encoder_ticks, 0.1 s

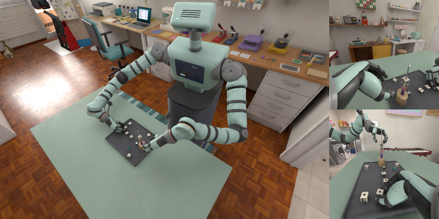R joints 59 48 -38 63 146 -96 1, 544 -186 17, -56 40 -73, 58 82 0, 4, tips 14 26 105, 13 49 105, 5 36 62. L joints 54 37 -25 102 76 -74 80, 586 46 127, -6 -70 -71, -100 9 0, 30, tips 13 -18 104, 18 -61 105, 4 -60 105. Torso joints 177. Base. Camera 819 331 718, -55 -42 -73, -57 82 -5
2714,2590,1615,2767,3704,961,2056,4,14,26,105,13,49,105,5,36,62,2666,2466,1766,3214,2918,1205,2957,30,13,-18,104,18,-61,105,4,-60,105,177,0,0,2048

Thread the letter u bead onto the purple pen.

2713,2589,1614,2766,3703,961,2055,0,14,42,99,15,34,99,5,36,59,2666,2466,1766,3214,2918,1205,2957,30,13,-18,104,18,-61,105,4,-61,105,177,0,0,2048
